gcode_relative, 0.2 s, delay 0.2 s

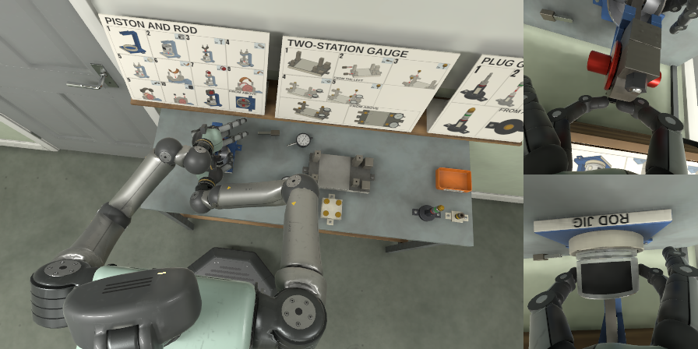R 561 59 56, 87 0 -50, 0 100 0, 77, tips 0 -52 145, 23 78 145, 0 43 145, -23 77 145. L 599 52 215, 71 0 -70, -13 98 -13, 8, tips 0 16 129, 23 -102 129, 0 -10 131, -23 -103 129. Base. Camera 156 -157 1307, 27 3 -96, 12 -99 0

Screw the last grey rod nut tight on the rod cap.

T1 G91 G1 X0.0 Y0.7 Z0.0 A0.0 B0.0 C0.0 S61.9
T2 G91 G1 X-0.4 Y1.9 Z-0.2 A0.0 B0.4 C-15.2 S0.0
T2 M100 (thumb) 0.0 -1.8 -0.6
T2 M100 (index) 0.0 2.7 1.7
T2 M100 (middle) 0.0 1.4 0.0
T2 M100 (ring) 0.0 3.3 2.8
